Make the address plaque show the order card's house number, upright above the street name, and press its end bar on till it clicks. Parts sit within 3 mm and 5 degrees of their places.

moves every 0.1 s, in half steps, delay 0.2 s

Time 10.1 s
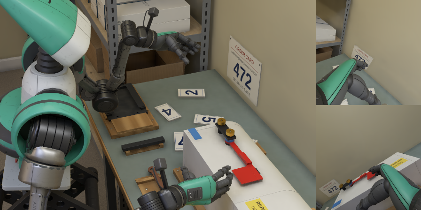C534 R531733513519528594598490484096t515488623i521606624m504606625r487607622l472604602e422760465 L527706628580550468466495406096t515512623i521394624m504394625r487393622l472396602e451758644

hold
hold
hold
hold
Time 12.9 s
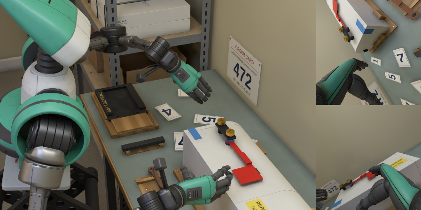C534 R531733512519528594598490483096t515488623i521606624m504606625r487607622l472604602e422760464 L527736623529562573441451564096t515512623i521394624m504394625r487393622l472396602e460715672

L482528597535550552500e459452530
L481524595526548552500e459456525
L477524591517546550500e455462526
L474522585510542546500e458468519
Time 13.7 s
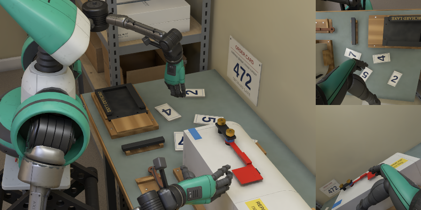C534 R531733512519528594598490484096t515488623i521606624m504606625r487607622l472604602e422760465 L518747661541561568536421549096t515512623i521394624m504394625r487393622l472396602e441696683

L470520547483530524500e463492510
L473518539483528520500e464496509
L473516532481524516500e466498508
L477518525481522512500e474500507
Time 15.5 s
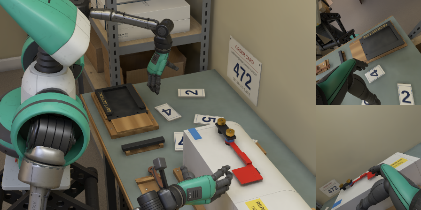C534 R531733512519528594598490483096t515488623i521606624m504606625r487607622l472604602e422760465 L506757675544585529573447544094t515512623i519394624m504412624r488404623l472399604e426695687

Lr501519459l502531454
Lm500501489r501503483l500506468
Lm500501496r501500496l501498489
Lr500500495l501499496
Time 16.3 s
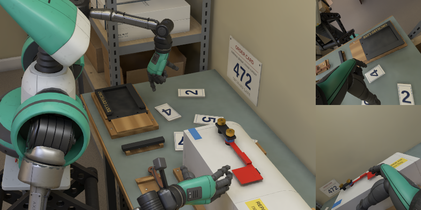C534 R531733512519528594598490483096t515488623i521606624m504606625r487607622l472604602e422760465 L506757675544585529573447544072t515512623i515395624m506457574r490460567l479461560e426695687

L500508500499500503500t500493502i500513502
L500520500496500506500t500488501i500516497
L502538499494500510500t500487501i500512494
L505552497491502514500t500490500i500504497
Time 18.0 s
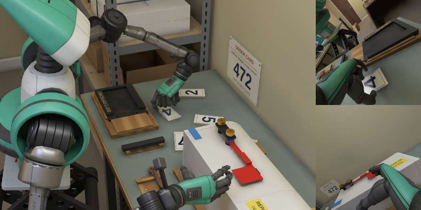C534 R531733512519528594598490483096t515488623i521606624m504606625r487607622l472604602e422760465 L508788673501600501585499552041t515492617i515415618m506457574r490460566l479461559e458704675

L503504501
L504506500
L503508501
L501510502
L501510502
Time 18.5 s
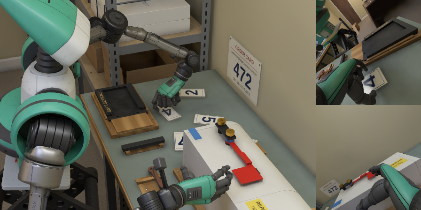C534 R531733512519528594598490483096t515488623i521606624m504606625r487607622l472604602e422760465 L509789673501600501585499552041t515492617i515415618m506457574r490460566l479461559e459705674

L500510500
L500510500
L500512500
L500510500
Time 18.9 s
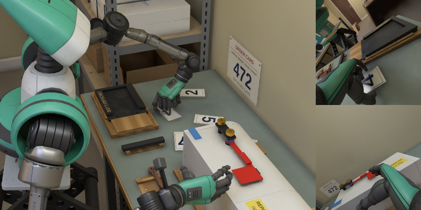C534 R531733512519528594598490483096t515488623i521606624m504606625r487607622l472604602e422760465 L509791673501600501585499552041t515492617i515415618m506457574r490460566l479461559e459706674

L500510500
L500510500
L500498500
hold
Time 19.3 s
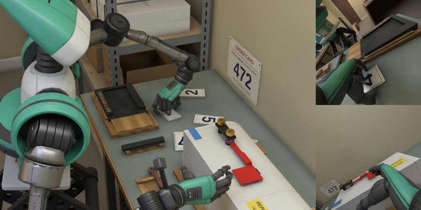C534 R531733512519528594598490483096t515488623i521606624m504606625r487607622l472604602e422760465 L509793673501600501585499552041t515492617i515414618m506457574r490460566l479461559e460707673

hold
hold
hold
hold
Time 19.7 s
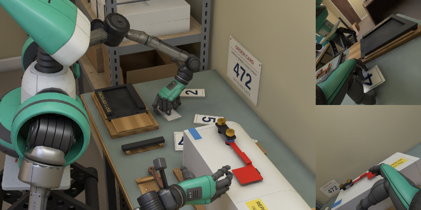C534 R531733512519528594598490483096t515488623i521606624m504606625r487607622l472604602e422760465 L509793673501600501585499552041t515492617i515414618m506457574r490460566l479461559e460707673

L500502500
L500504500
hold
L500504500
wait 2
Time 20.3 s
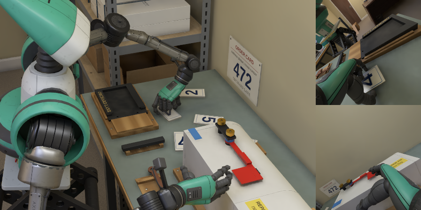C534 R531733512519528594598490483096t515488623i521606624m504606625r487607622l472604602e422760465 L509793673501600501585499552041t515492617i515414618m506457574r490460566l479461559e460707673

L500506500t500495493i500505492
L500508500
Lt500495493i500505493
L500502500t500498498i500501500
Lt500496502i500505501m500500499l500500499
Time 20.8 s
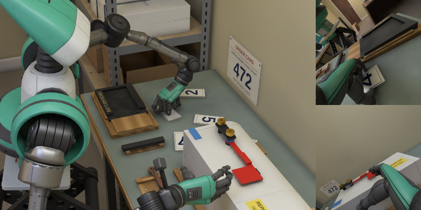C534 R531733512519528594598490483096t515488623i521606624m504606625r487607622l472604602e422760465 L509794673501600501585499552035t515488611i515419611m506457574r490460566l479461559e460708673

Lm500500498r500499498
Lt500496500i501505498m500500497l500499498
L500500500r500499498
L500498500
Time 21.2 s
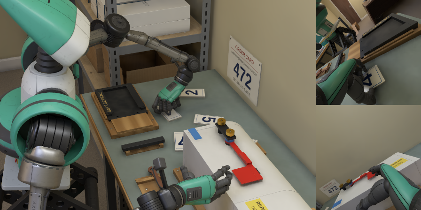C534 R531733512519528594598490483096t515488623i521606624m504606625r487607622l472604602e422760465 L509794673501600501585498552032t515486611i515421611m506457572r490459564l479461558e460707673

Lt500496499
L500496500
L500496500
L500494500t500495499i500505499m500500499r500500499l500500499
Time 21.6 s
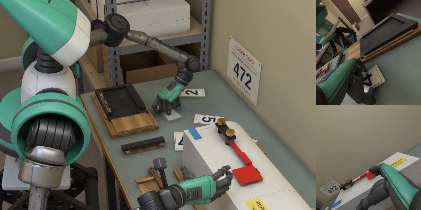C534 R531733512519528594598490483096t515488623i521606624m504606625r487607622l472604602e422760465 L509794673501600501585498552032t515486610i516421610m506457571r490459563l479460557e460707673

Lt500494499i500506499m500500498r500500498
hold
Lt500492499i501507499l501500499
Li501508498m500500499r500500499
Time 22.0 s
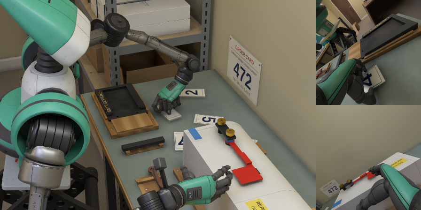C534 R531733512519528594598490483096t515488623i521606624m504606625r487607622l472604602e422760465 L509793673501600501585498552032t515486610i515421610m506457570r490459562l478460557e460707673

Lt500491499i501509498l500500499
L500496500t501490498m500500499r500499499l500500499
L500490500t501489498i502511497
L497478499
L490456494501494497500t501488497i502512497m500499499r499500499l500499499
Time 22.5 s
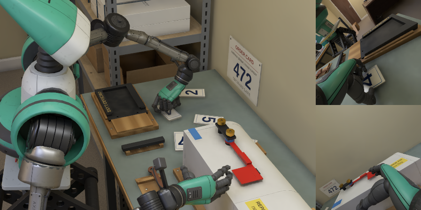C534 R531733512519528594598490483096t515488623i521606624m504606625r487607622l472604602e422760465 L509793673501600501585499552032t515486611i515421610m506457568r490459561l479460555e460707673

L483434489504488491500
L476416483510480479500t500486497i501513496m500499498r500500498l500499499e417450549
L475412477514470470500
L484432472513456460500t501485497i502515496l501500499
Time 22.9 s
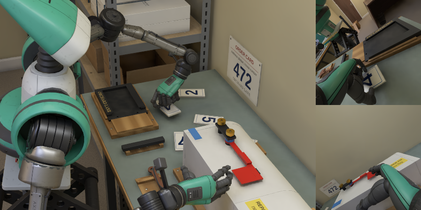C534 R531733512519528594598490484096t515488623i521606624m504606625r487607622l472604602e422760465 L507785672504600503583495555032t516486611i516421611m506456568r490459560l478459554e454703678

L496458471508446451500t501484496m500500499
L498476470501442450500t501483496i503516495l500500499
L493482470494442454500
L475490468484444470500t501482495i502517494m500500499r499499499
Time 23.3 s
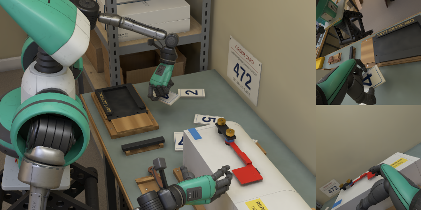C534 R531733512519528594598490484096t515488623i521606624m504606625r487607622l472604602e422760465 L505771668528595516560470574032t516486611i516421611m506455566r490458559l479459553e431698686

L455498469476444488500
L431506470468442507500t501480495i502519494m500500499r500499498l501499499
L413510471463442524500
L407514471463444533500t501479494i503520493m500500499e425522480
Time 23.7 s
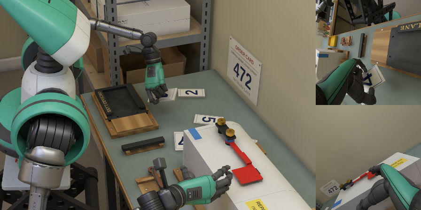C534 R531733512519528594598490484096t515488623i521606624m504606625r487607622l472604602e422760465 L501769662540589523518468593032t516486611i515421611m506455565r490458558l478459553e409703687

L411520471465448536500e435522479
L425532473472456532500e452516482
L440542475479466529500e471506488
L459542481488478520500e483502493
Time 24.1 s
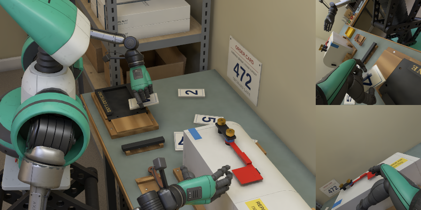C534 R531733512519528594598490484096t515488623i521606624m504606625r487607622l472604602e422760465 L480773655512599508479495598032t516486611i515421611m506455564r490457557l479458552e391708683

L475532486494488510500
L488516495
L495506498500498500500
hold
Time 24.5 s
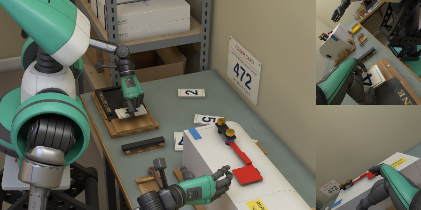C534 R531733512519528594598490483096t515488623i521606624m504606625r487607622l472604602e422760465 L473781651500600501466499594032t516486611i515421611m506455564r490457557l479458552e388708682

Lt500478494m500499499r499499499l500500499
hold
L501502502
L500506504502502499500
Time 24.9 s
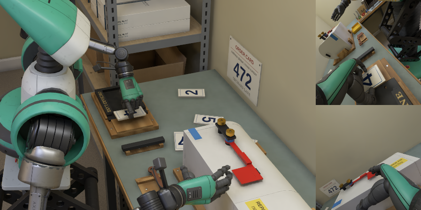C534 R531733512519528594598490483096t515488623i521606624m504606625r487607622l472604602e422760465 L472781651499600501465499594032t516486611i515421611m506455563r490457556l479458551e388708681

L498508505
L498508505
L498508505500502500500
L498508505
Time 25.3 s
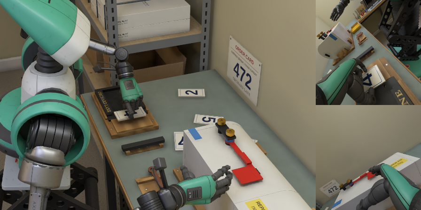C534 R531733512519528594598490483096t515488623i521606624m504606625r487607622l472604602e422760465 L472783651500600501466499594033t515486611i515421611m506454563r490457556l478458551e388708681

L498510505
L498510505
L497510504502502499500
L499508503
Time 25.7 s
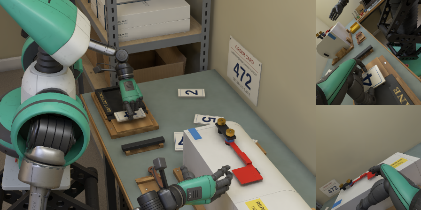C534 R531733512519528594598490483096t515488623i521606624m504606625r487607622l472604602e422760465 L471785653500600501466499594033t515486611i515421611m506454563r490457556l478458551e389708682

L501510502
L500510500
L500510500e509492504
L500498500e497500499
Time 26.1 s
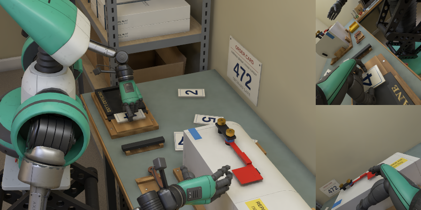C534 R531733512519528594598490483096t515488623i521606624m504606625r487607622l472604602e422760465 L471787653500600502467498594033t515486611i515421611m506454563r490457556l478458551e390707682

hold
hold
hold
hold
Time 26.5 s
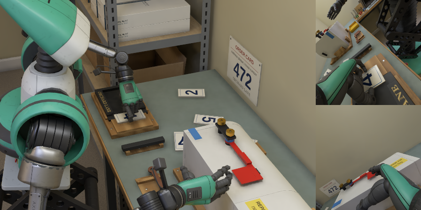C534 R531733512519528594598490483096t515488623i521606624m504606625r487607622l472604602e422760465 L471787653500600502467498594033t515486610i515421611m506454563r490457556l478458551e390708682

hold
L496500509
L491500518
L490500525
L490500525
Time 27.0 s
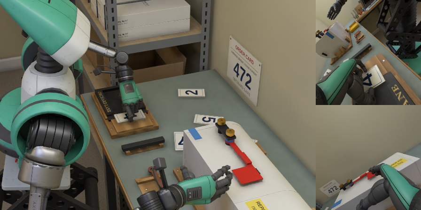C534 R531733512519528594598490483096t515488623i521606624m504606625r487607622l472604602e422760465 L471787654500600502467498594033t515486610i515421611m506454563r490457556l478458551e390708682

L493500517
hold
hold
hold
